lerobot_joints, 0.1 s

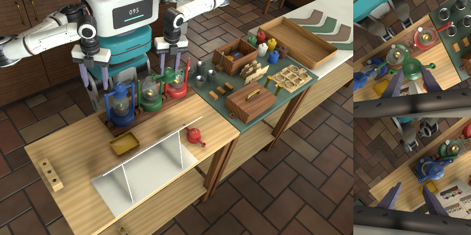R joints 97 72 -70 131 -70 108 -73, 309 -290 251, 0 0 -100, 71 71 0, 66. L joints 109 18 -92 103 -72 89 62, 384 21 230, 1 0 -100, 38 92 0, 51. Torso joints 377. Base. Camera 1107 -633 1059, -45 47 -76, 63 77 10
{"right_j1.pos": 96.5, "right_j2.pos": 72.2, "right_j3.pos": -69.7, "right_j4.pos": 131.0, "right_j5.pos": -70.5, "right_j6.pos": 108.4, "right_j7.pos": -72.7, "right_grip.pos": 51, "left_j1.pos": 108.7, "left_j2.pos": 18.0, "left_j3.pos": -92.4, "left_j4.pos": 103.1, "left_j5.pos": -72.2, "left_j6.pos": 89.4, "left_j7.pos": 62.1, "left_grip.pos": 40, "t1.pos": 377.4, "forward.pos": 0.0, "left.pos": 0.0, "turn_left.pos": 0.0}

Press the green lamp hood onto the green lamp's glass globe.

{"right_j1.pos": 96.5, "right_j2.pos": 72.3, "right_j3.pos": -69.7, "right_j4.pos": 131.0, "right_j5.pos": -70.5, "right_j6.pos": 108.4, "right_j7.pos": -72.7, "right_grip.pos": 51, "left_j1.pos": 113.3, "left_j2.pos": 13.5, "left_j3.pos": -90.6, "left_j4.pos": 103.2, "left_j5.pos": -66.8, "left_j6.pos": 89.4, "left_j7.pos": 82.4, "left_grip.pos": 35, "t1.pos": 377.6, "forward.pos": -0.2, "left.pos": 0.0, "turn_left.pos": 0.0}
